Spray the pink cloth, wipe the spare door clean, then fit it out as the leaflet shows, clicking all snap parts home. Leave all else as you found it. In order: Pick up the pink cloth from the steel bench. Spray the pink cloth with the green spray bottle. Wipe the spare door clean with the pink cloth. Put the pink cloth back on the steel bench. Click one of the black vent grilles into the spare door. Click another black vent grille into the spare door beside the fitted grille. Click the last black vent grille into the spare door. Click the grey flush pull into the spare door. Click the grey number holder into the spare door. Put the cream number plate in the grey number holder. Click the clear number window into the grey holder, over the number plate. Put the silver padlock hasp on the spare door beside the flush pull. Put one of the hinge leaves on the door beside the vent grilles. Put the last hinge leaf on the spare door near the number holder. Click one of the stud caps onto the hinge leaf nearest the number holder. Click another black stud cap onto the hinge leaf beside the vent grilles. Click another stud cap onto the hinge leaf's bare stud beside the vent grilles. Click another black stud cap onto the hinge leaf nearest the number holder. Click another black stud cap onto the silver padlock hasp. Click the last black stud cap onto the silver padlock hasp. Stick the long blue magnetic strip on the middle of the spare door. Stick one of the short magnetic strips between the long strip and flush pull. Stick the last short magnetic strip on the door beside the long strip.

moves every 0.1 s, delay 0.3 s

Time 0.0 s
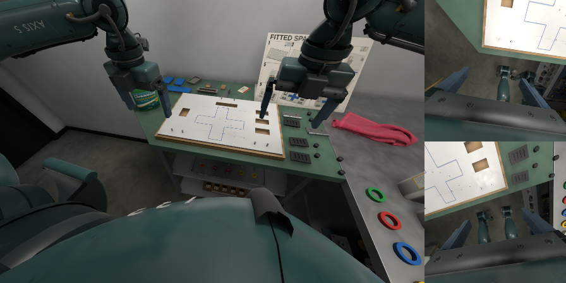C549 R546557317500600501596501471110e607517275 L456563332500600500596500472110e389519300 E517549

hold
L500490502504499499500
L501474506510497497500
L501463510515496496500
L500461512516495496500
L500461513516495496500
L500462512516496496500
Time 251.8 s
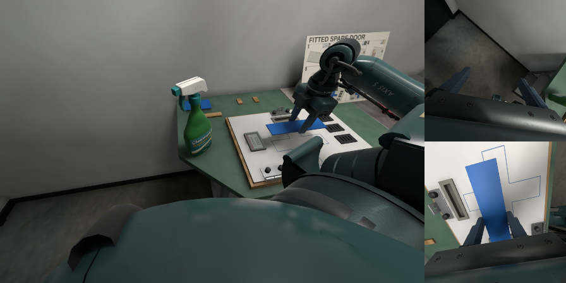C549 R575585340499600500519500402049e621550283 L387529271470588536577500564105e378511187 E469549

R500503500
hold
hold
hold
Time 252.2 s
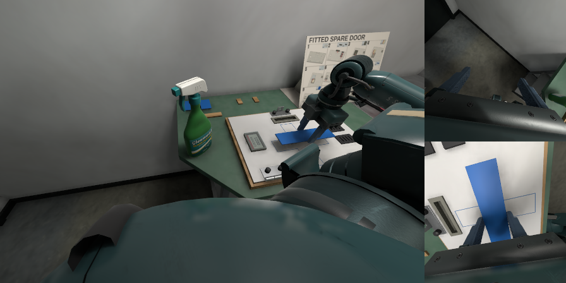C549 R582591336500600500520500402049e623549275 L387529271470588536577500564105e378511187 E469549

R499506500
R499512500500500499500
R500515500
R500514499
R500511499
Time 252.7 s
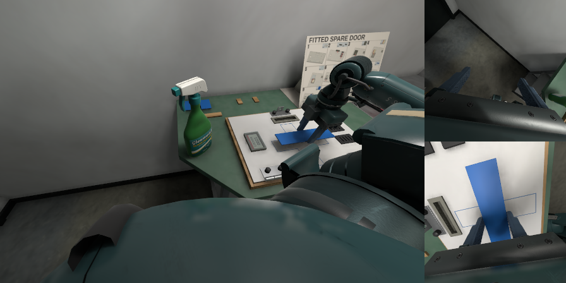C549 R582592336500600500520500402049e623548275 L387529271470588536577500564105e378511187 E469549

R500509500
R500506500
R500504500
hold
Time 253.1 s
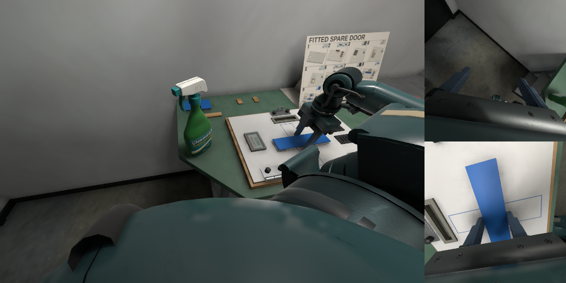C549 R581598336501600500520500402049e623548274 L387529271470588536577500564105e378511187 E469549

hold
hold
R500501500500500500511
hold
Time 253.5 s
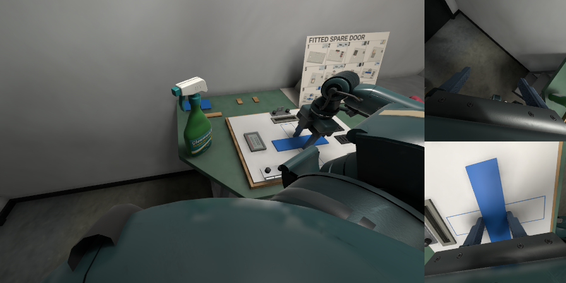C549 R582599336501600500520500402049e623548274 L387529271470588536577500564105e378511187 E469549

hold
hold
R500495500
R500485501e499502503
R493477506500496499506e498499514
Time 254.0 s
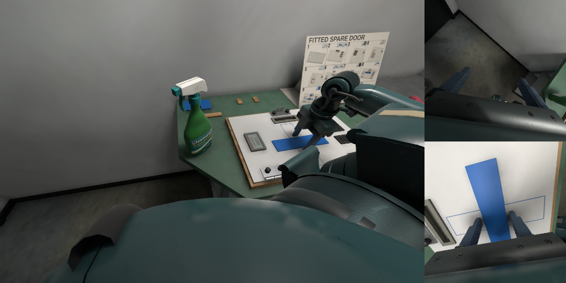C549 R581599336501600501520500402059e623548274 L387529271470588536577500564105e378511187 E469549

R481474515500488498500e496494531
R470477522500482497500
R464483526501481497500
R462489528501481497500
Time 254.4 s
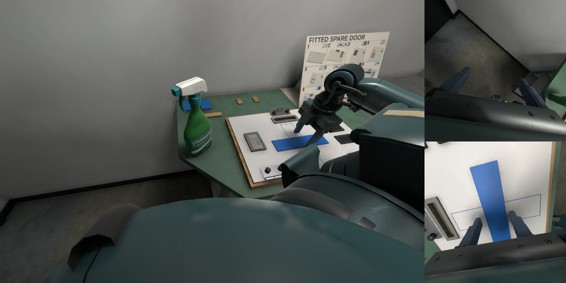C549 R579592338501600501524500403066e622547280 L387529271470588536577500564105e378511188 E469549

R462492529501481498500
R461494529502481498500
R461495529502481498500
R460495529502481498500
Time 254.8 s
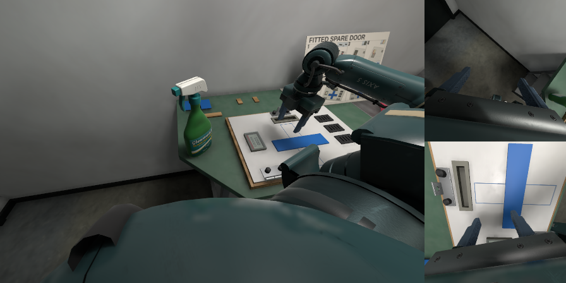C549 R564586349506600502550499413066e616539301 L387529271470588536577501564105e378511187 E469549

R460496529503480498500
R461497529503481499500e468484532
R461498530503481499500e467486530
R460498530503481499500e465489528
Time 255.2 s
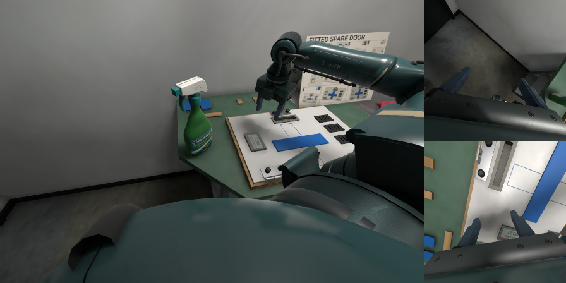C549 R547583361508599507572499431066e604533318 L387529271470588536577501564105e378511187 E469549

R459500529503480499500e465492525
R460500530503481499500
R460501530503481499500
R460502530504481499500
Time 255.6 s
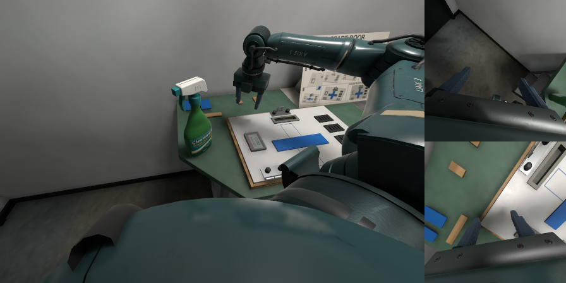C549 R532583372507599512587500451066e593529327 L387529271470588536577501564105e378511187 E469549

R460503529504480500500
R460504529503480500500
R459506529503481500500
R461511528504481501500
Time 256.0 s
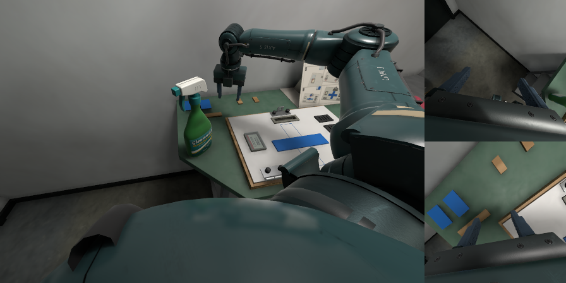C549 R515583385505598518597499477066e577527336 L387529271470588536577501564105e378511187 E469549

R464518526504481501500
R474521519503485501500
R487519509
R498512503501498501500
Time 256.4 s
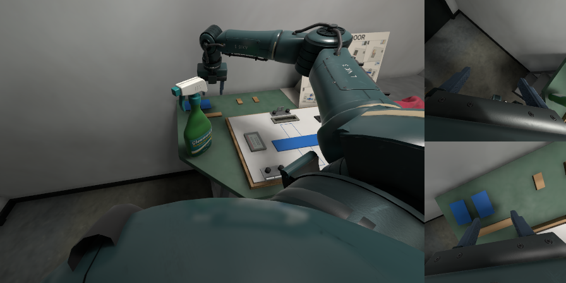C549 R497585396499597523600499506066e560528341 L387529271470588536577501564105e378511187 E469549

hold
R501501500500500500500
hold
hold
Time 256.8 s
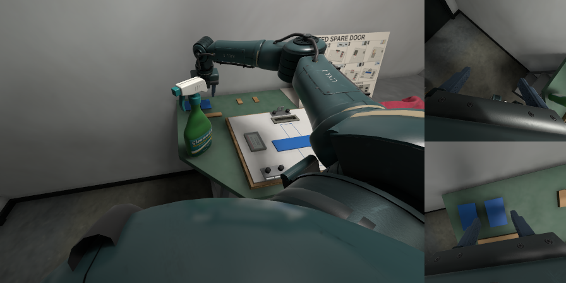C549 R490593401495597525598500520066e553533342 L387529271470588536577501564105e378511187 E469549

hold
R500513503
R499524505
R499525504e492509501
R500517502e497504500
